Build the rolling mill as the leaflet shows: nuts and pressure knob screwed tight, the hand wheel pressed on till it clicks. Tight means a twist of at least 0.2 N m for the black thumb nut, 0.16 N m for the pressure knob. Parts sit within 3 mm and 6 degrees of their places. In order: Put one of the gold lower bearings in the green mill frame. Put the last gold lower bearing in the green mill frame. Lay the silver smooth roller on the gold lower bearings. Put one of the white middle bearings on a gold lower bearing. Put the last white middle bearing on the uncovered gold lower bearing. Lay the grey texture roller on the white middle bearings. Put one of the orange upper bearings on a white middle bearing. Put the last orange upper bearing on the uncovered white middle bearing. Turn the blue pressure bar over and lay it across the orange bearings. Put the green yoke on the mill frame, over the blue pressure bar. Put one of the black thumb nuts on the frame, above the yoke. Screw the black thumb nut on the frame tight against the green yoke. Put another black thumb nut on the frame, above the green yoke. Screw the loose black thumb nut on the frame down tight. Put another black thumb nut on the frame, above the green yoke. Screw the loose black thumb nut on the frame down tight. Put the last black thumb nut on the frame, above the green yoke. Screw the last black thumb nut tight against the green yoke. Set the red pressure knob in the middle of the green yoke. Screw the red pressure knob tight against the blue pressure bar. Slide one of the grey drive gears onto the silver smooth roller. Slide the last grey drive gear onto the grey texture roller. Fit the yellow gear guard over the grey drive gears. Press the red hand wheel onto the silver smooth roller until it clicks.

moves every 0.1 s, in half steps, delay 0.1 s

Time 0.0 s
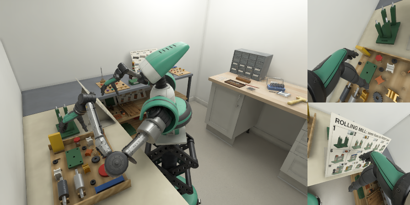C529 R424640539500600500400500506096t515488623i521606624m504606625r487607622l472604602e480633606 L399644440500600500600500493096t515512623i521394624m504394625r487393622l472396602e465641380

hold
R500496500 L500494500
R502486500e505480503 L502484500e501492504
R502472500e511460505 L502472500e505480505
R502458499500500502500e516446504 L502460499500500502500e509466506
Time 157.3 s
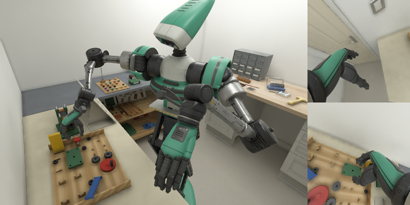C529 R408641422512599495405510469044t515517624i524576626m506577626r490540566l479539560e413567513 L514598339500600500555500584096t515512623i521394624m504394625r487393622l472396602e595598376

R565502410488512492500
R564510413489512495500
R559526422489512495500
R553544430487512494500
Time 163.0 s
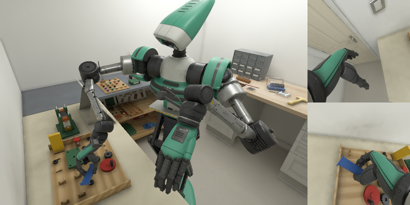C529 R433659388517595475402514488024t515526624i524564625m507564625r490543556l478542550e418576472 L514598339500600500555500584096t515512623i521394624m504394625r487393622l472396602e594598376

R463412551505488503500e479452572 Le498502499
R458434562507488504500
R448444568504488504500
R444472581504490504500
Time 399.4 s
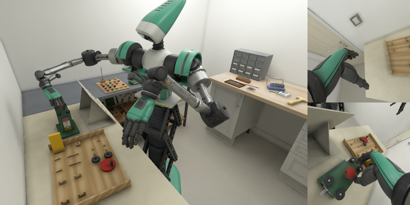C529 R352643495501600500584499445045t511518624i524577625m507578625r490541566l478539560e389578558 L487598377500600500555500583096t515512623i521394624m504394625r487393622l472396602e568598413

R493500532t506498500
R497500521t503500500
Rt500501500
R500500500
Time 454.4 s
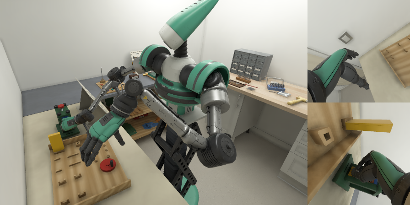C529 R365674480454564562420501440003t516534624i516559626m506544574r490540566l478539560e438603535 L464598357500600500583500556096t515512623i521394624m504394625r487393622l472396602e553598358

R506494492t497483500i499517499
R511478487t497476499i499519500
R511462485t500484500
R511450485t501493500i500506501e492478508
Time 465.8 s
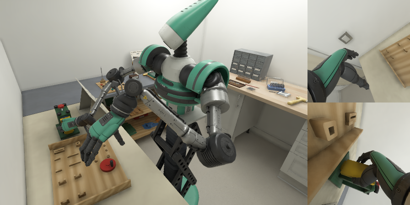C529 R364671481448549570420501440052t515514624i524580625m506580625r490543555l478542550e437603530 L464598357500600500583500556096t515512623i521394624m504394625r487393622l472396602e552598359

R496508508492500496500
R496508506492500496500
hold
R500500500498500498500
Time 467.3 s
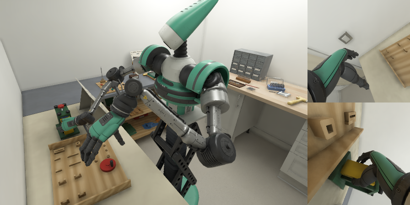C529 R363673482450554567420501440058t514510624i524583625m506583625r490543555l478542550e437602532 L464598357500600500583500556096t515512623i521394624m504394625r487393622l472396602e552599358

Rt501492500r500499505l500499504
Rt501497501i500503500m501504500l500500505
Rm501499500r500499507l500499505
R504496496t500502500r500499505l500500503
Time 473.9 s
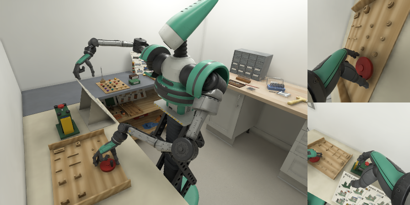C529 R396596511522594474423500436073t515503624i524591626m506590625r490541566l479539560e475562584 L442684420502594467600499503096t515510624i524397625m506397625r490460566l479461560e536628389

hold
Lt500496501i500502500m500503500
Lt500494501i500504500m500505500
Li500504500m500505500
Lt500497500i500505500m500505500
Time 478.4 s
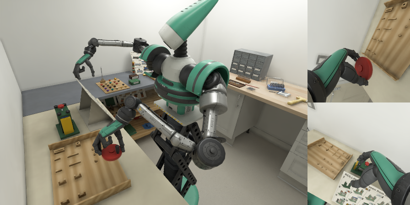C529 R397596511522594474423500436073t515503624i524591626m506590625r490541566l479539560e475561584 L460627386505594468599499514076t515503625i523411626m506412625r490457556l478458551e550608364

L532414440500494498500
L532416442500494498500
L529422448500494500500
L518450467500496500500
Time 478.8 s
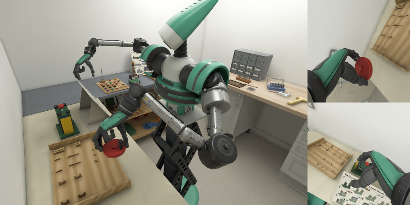C529 R397596511522594474423500436073t515503624i524591626m506590625r490541566l479539560e475561584 L466609373507594468598499518076t515503625i523411626m506412625r490457556l478458551e555600359

L507480486e502484494
hold
hold
hold
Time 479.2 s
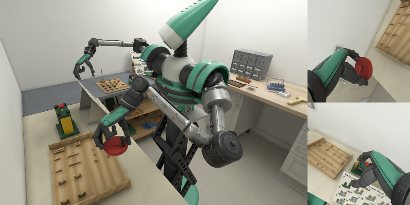C529 R397596511522594474423500436073t515503624i524591626m506590625r490541566l479539560e475561584 L469602369507594468598499520076t515503625i523411626m506412625r490457556l478458551e556596357

hold
hold
B501498495
B501494485
B502489474
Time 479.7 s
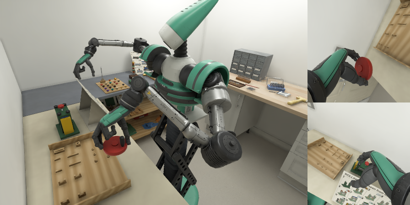C529 R397596513522594473422500437073t515503624i524591626m506590625r490541566l479539560e475561585 L468603370507595468598499519076t515503625i523411626m506412625r490457556l478458551e555596357

B503484464
B504479454
B504475445
B505472437
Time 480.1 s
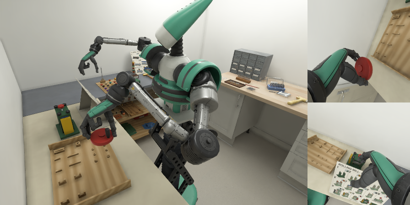C529 R397596534519594471416500446073t515503624i524591626m506590625r490541566l479539560e482561595 L451603384503595468600499507076t515503625i523411626m506412625r490457556l478458551e539596360

B505470430
B505467425
B505465421
B505464418
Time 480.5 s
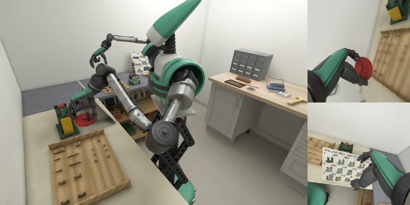C529 R404596570512594468406500465073t515503624i524591626m506590625r490541566l479539560e499561612 L426603413497595468599499487076t515503625i523411626m506412625r490457556l478458551e509596371

B505464417
B506464418
B506465420
B505466424
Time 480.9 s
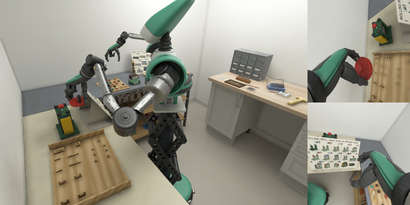C529 R421596611504594466401500488073t515503624i524591626m506590625r490541566l479539560e523561629 L404603453489594469593499464076t515503625i523411626m506412625r490457556l478458551e475596392

B505469430
B505472436
B504475443
B503479452
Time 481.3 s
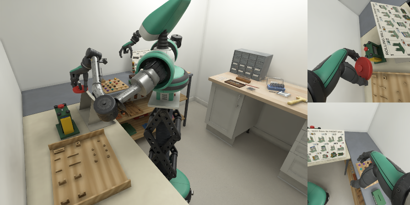C529 R442596641497594465400500508073t515503624i524591626m506590625r490541566l479539560e547561638 L395603489483594472584499446076t515503625i523411626m506412625r490457556l478458551e451596416

B503484462
B503488473
B502492484
B501497492
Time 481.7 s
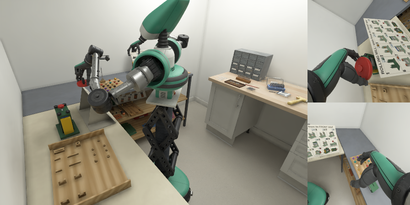C529 R456596654494594466402500518073t515503624i524591626m506590625r490541566l479539560e561561641 L393602508480594474578499438076t515503625i523411626m506412625r490457556l478458551e440596432

B503500492
B507500484
B512499473
Lt502464499i499519499 B516499462
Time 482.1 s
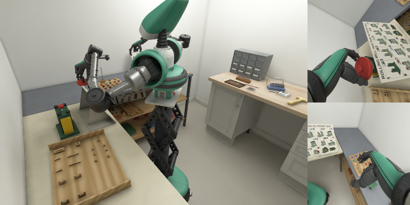C529 R459595656492594467402500522073t515503624i524591626m506590625r490541566l479539560e564561640 L391602512479594475576500434076t515503625i523411626m506412625r490457556l478458551e436596435

B520499453
B524499444
B527498436
B530498429
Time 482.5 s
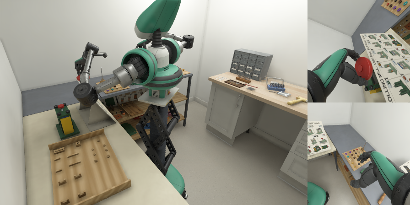C529 R471596667488594468407500536073t515503624i524591626m506590625r490541566l479539560e571561635 L382603534476594478565499424076t516503625i523411626m506412625r490457556l478458551e417596449

B532497424
B533497420
B534496418
B535497417
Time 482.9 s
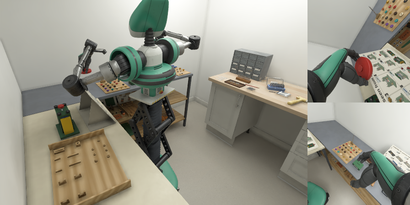C529 R491596678481594471417500556073t515503624i524591626m506590625r490541566l479539560e582561626 L375603569471594484547499412076t516503625i523411626m506412625r490457556l478458551e392596478

B535497418
B534497421
B532497425
B530497429
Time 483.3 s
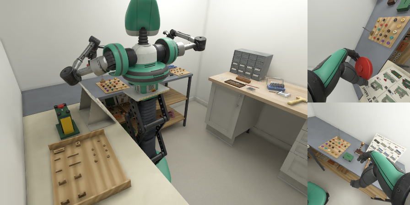C529 R515596686475594477433500574073t515503624i524591626m506590625r490541566l479539560e591561613 L376603606469594491525499403076t516503625i523411626m506412625r490457556l478458551e371596514

B527498435
B524498444
B520499453
Lt500464500 B516499462
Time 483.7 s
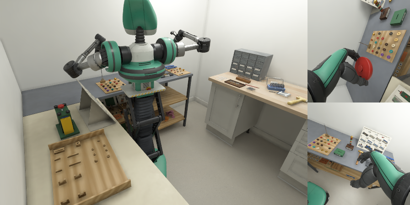C529 R534596687471594481447500585073t515503624i524591626m506590625r490541566l479539560e596561601 L384603634467594497507499400076t516503625i523411626m506412625r490457556l478458551e361596546

B511500472
B507500484
hold
hold
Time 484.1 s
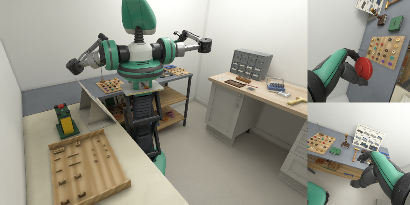C529 R541596687470594484453500588073t515503624i524591626m506590625r490541566l479539560e598561595 L388603645467594499500499400076t515504625i523412626m506413625r490457556l478458551e359596561

hold
hold
hold
hold
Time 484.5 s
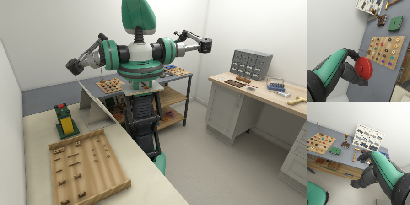C529 R542596686470594484453500588073t515503624i524591626m506590625r490541566l479539560e598561595 L388602644467594499500499400076t515504625i523412626m506413625r490457556l478458551e359596561

E508499
E527497
E555493
E586490
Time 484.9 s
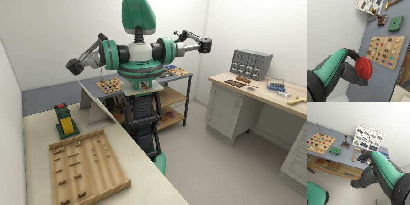C529 R541596687470594484453500588073t515503624i524591626m506590625r490541566l479539560e598561596 L388603644467594499500499400076t515504625i523412626m506413625r490457556l478458551e359596561

E614486
E638483
E656481
E667480
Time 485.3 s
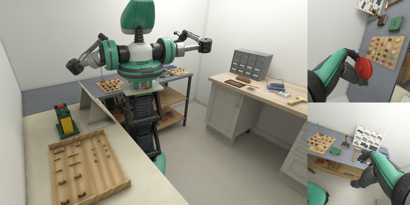C529 R541596687470594484453500588073t515503624i524591626m506590625r490541566l479539560e598561596 L388603644467594499500499400076t515504625i523412626m506413625r490457556l478458551e359596561

E670480
E665480
E652481
E633484
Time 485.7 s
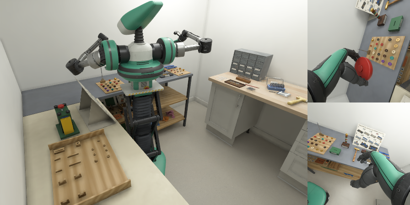C529 R541596687470594484453500588073t515503624i524591626m506590625r490541566l479539560e598561596 L388603644467594499500499400076t515504625i523412626m506413625r490457556l478458551e359596561

E607487
E577491
hold
hold
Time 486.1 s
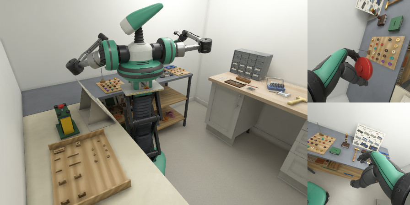C529 R541596687470594484453500588073t515503624i524591626m506590625r490541566l479539560e598561596 L388603644467594499500499400076t515504625i523412626m506413625r490457556l478458551e359596561

hold
hold
hold
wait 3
Le492486494
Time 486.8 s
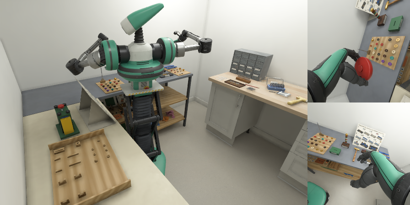C529 R541596687470594484453500588073t515503624i524591626m506590625r490541566l479539560e598561596 L388603644467594499500499400076t515504625i523412626m506413625r490457556l478458551e359596561

L500498500e486474490
L496496494498500498500e482464484
L473498463490502490500
L448498429484504482500
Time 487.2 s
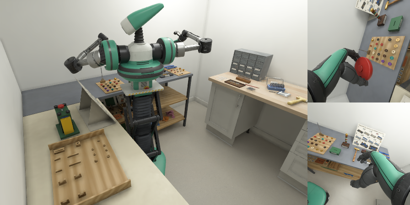C529 R541596687470594484453500588073t515503624i524591626m506590625r490541566l479539560e598561596 L388603644468595499500499400076t515504625i523412626m506413625r490457556l478458551e356592559

L434500410481504475500
L430498406479504473500
L428498408477504473500t502464500i499518499m499518498
L426498410477504475500
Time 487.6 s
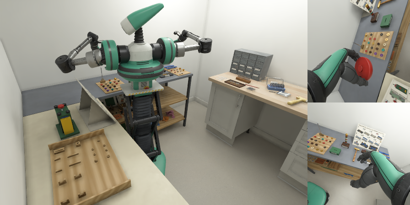C529 R541596687470594484453500588073t515503624i524591626m506590625r490541566l479539560e598561596 L376603627482598487496486401076t515504625i523412626m506413625r490457556l478458551e352584538

L424498418477504475500
L422496424477504475500
L420498430477504475500
L420500430477504477500
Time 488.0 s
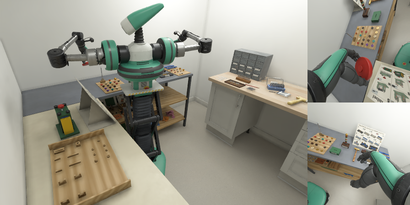C529 R542596687470594484453500588073t515503624i524591626m506590625r490541566l479539560e598561596 L361603609499596471490471405076t515504625i523412626m506413626r490457556l478458551e354568519

L430502426477506479500
L444500419477506479500
L462500407475504479500
L477502399473504479500
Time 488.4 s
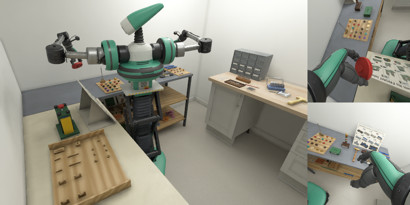C529 R541596687470594484453500588073t515503624i524591626m506590625r490541566l479539560e598561596 L347603593512589456481458411076t515504625i523412626m506413626r490457556l478458551e356562514

L487510398473504479500
L489522402473506479500
L486538410472506481500
L482552416472504481500
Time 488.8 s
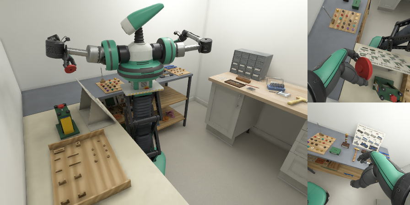C529 R542596686470594484453500588073t515503624i524591626m506590625r490541566l479539560e598561596 L343604571524576440471446421076t515504625i523412626m506413626r490457556l478458551e360553508

L478568423470504481500
L476580429470504481500
L478586431472506483500
L478586431472506483500
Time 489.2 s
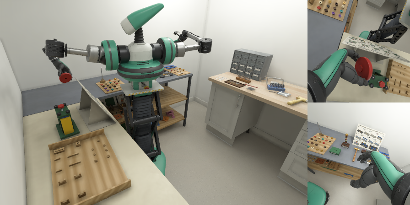C529 R541596687470594484453500588073t515503624i524591626m506590625r490541566l479539560e598561596 L339617554531559425461437433076t515504625i523412626m506413626r490457556l478458551e359554510

L478588431472504483500
L478588431472504483500
L478586433472506483500
L480584439474506483500t501465500m500518497
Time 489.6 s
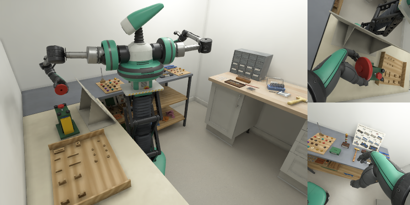C529 R541596687470594484453500588073t515503624i524591626m506590625r490541566l479539560e598561596 L334634539536539415450431448076t515504625i523412626m506413626r490457556l478458551e355565515

L487580456482504490500
L497576472490502496500
L502572486496502498500
L506570494
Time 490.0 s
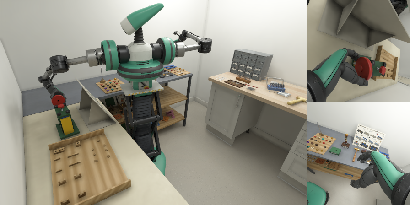C529 R541596687470594484453500588073t515503624i524591626m506590625r490541566l479539560e598561596 L331651528537524410443429458076t515504625i523412626m506413626r490457556l478458551e354581520

L506568496
L504566494
L504566494
L506562496
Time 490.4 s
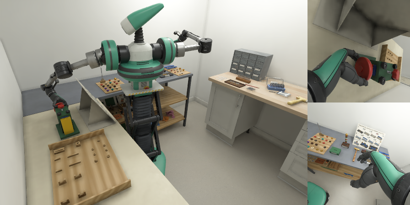C529 R541596687470594484453500588073t515503624i524591626m506590625r490541566l479539560e598561596 L332665527536523410442429459076t515504625i523412626m506413626r490457556l478458551e356592525

L504538498
L500514500
hold
hold
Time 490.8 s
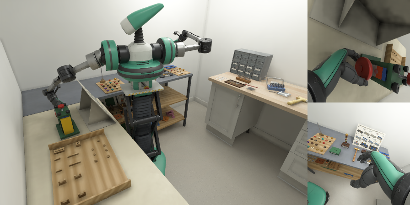C529 R541596687470594484453500588073t515503624i524591626m506590625r490541566l479539560e598561596 L333674526536523410443429459076t515504625i523412626m506413626r490457556l478458551e357598529

hold
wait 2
L502500502
hold
hold
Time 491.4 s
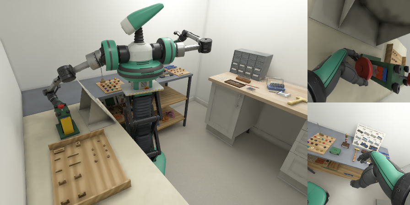C529 R541596687470594484453500588073t515503624i524591626m506590625r490541566l479539560e598561596 L333674526536523410443429459076t515504625i523412626m506413626r490457556l478458551e357598529

hold
L502504498502502504500
L504508496506504506500
L506508494506504506500
L506506492504502504500
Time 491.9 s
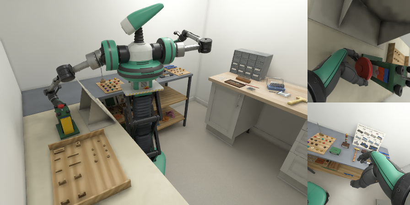C529 R541596687470594484453500588073t515503624i524591626m506590625r490541566l479539560e598561596 L334675526533526410444429458076t515504625i523412626m506413626r490457556l478458551e357597527

L506504492
L506500492502500502500
L506500492
L504498492
